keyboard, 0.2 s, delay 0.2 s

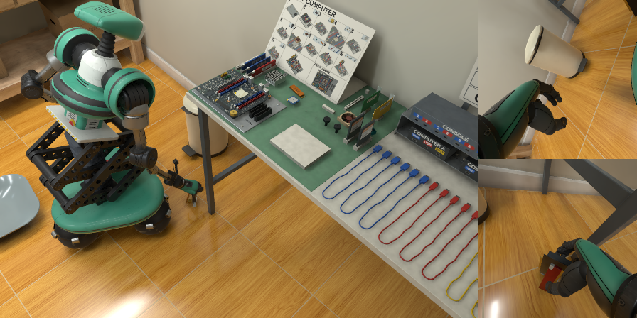R -268 1852 1467, -10 94 33, 99 10 2, 56, tips 15 12 124, 23 83 125, 6 83 125, -10 40 66, -22 39 59. L -644 1660 1772, -1 92 39, -96 9 -25, 33, tips 15 -23 125, 23 -71 125, 6 -71 126, -10 -40 66, -21 -39 60. Base. Camera 1964, -1 74 67, 100 1 0

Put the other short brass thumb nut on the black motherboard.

R> x6 thumb 0 -4 0 ring 0 0 1 little -1 0 0 L> x1
